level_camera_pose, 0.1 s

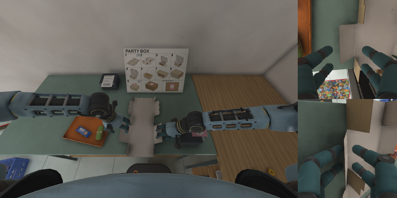R 62 589 182, -59 81 2, -81 -59 3, 14, tips 18 -14 131, 19 16 131, -19 16 131, -19 -16 131. L -148 531 197, 11 99 0, 99 -11 -2, 49, tips 19 33 131, 19 -33 131, -19 -35 131, -19 34 131. Base. Head 0 54. Camera 634, 0 81 58, 100 0 0
R515647295441581502419441503014t500500500i500500500m500500500r500500500 L463633299511599500599489498049t500500500i500500500m500500500r500500500 B500500500 E500500

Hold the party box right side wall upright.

R516647295441581502419441503004t500506500i500495500m500496500r500505500 L464634296509600500600491498028t500488500i500512500m500512500r500488500 E501500
